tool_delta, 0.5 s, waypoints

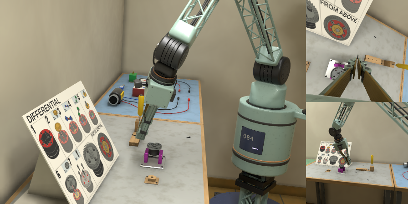R -6 498 1321, -23 93 29, -1 -30 95, 5. Base. Camera 584, 2 28 96, 100 -7 0

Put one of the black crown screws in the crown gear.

R490492480471521421495 B500500500
